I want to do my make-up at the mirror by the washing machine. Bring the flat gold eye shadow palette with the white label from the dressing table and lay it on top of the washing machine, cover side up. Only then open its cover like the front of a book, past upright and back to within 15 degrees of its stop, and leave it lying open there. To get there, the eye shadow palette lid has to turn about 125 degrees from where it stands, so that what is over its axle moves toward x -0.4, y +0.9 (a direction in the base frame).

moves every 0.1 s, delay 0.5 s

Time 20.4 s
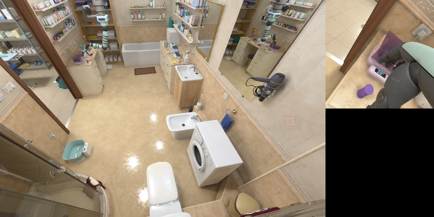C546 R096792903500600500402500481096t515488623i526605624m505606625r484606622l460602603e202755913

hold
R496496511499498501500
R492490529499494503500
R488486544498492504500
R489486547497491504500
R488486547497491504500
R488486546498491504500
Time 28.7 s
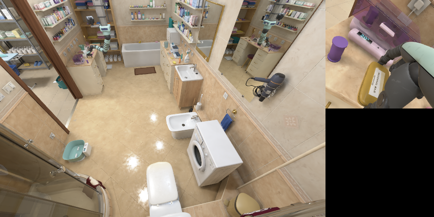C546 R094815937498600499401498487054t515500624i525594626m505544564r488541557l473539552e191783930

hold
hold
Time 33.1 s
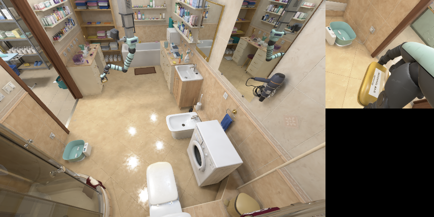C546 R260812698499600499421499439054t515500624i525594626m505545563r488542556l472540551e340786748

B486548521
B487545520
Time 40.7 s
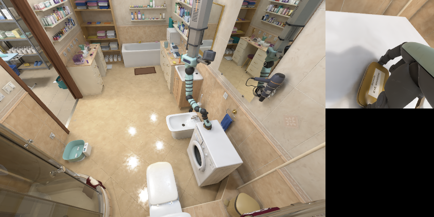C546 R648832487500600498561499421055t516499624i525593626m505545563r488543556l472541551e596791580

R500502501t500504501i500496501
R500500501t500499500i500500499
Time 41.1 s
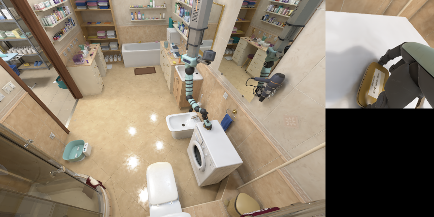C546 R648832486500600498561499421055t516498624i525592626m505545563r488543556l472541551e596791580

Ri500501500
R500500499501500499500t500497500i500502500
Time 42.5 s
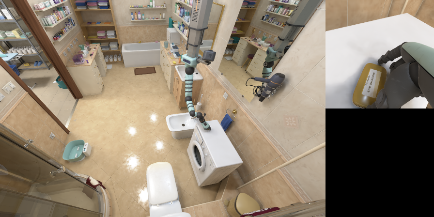C546 R646832485529592526561503421068t515490624i526602625m505543574r489541565l473538558e589782561

R499501499507500493500
R499500500
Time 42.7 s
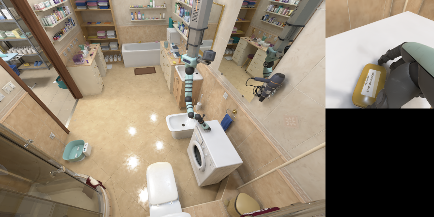C546 R646832485538586533561504421068t515490624i526602625m505543574r489540566l473538559e587779556

hold
hold
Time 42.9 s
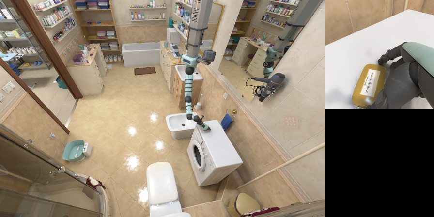C546 R645832485545580540561505421068t515490624i526602625m505543574r489540566l473538559e585775550

hold
hold
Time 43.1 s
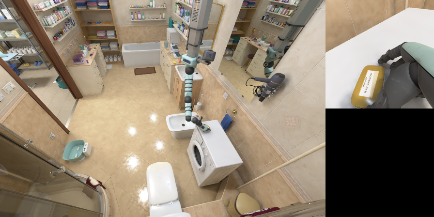C546 R645832484550574545562506422068t515490624i526602625m505543574r489540566l473538559e584770546

R500501501t500506501i499495501
R499500502t500508501i499493501
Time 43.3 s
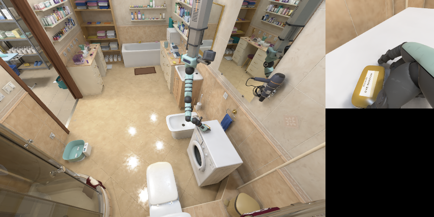C546 R645832485550574545562506422068t515490624i526602625m505543574r489540566l473538559e583770546

hold
R500500501t500505500i500496500
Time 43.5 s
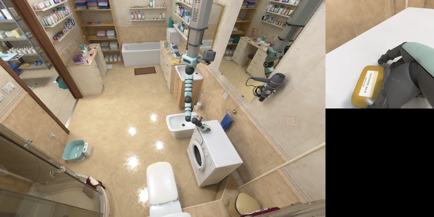C546 R645832484550574545562506422068t515490624i526602625m505543574r489540566l473538559e584770546

Rt500504500i500497500
Rt500504500i500497500
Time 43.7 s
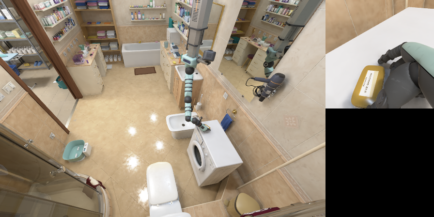C546 R645832485550574545562506422066t515491624i525601625m505543574r489540566l473538559e584770546

Rt500502500i500499500
Rt500506501i499494501m500500499r500500498l500500499
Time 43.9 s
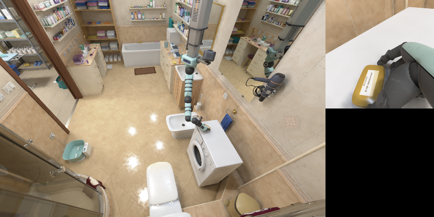C546 R645832485550574545562506421058t515497625i525596626m505543574r489540566l473538559e583771546

Rt500511501i499490501m500500497r500500497l500500497
Ri499489501
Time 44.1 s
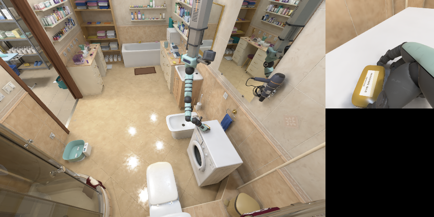C546 R645832485550574545562506421055t515498624i525595626m505543574r489540566l473538559e583771546

R501498500499501501500t501512501i499489501m500500497r500500497
R501496500498501502500i499489501m500500497r500500497l500500498
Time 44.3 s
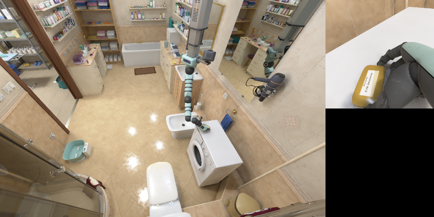C546 R645832485550574545562506422055t515499624i525595626m505543574r489540566l473538559e583771546

R502494501494500506500m500500497l500500498
R503492501489499511500m500500497r500500497l500500498
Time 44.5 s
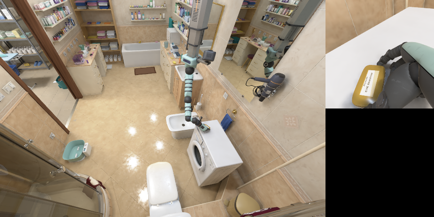C546 R645832485550574545562506422054t515500625i525594626m505543573r489540565l473538558e583771546

R504492504488500513500t502511501m500500497l500501498
R504493504488500513500
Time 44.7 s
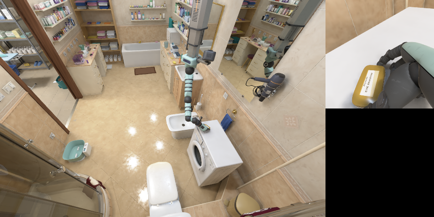C546 R645832485549575544561506421053t514500625i525594626m505543571r489540563l473538556e584772547

R504493503487500514500m500500497r500501497l500501498
R504493503488500513500
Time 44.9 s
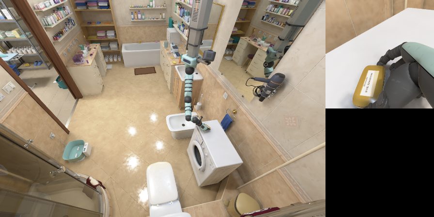C546 R645831485546579541561505421053t514501625i525594626m505543569r489540561l473538555e585774550

R503496503493500507500
Rm500501498r500501499l500501499
